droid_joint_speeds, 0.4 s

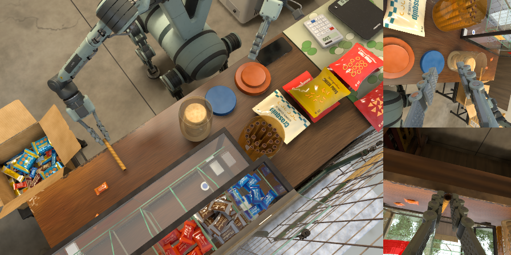R joints 138 23 107 115 95 72 42, 383 -600 28, 71 0 -71, -1 100 0, 14. L joints 131 35 -101 107 118 -54 101, 512 -50 244, 32 -56 -76, 37 -67 65, 40. Torso joints 226. Camera 832 -517 1050, -27 18 -94, 59 81 -1

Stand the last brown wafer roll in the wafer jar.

[0.08, -0.15, -0.14, -0.01, -0.15, 0.11, -0.08, 0.89, 0.00, -0.01, 0.00, -0.01, 0.00, 0.00, 0.00, 0.66, 0.000]
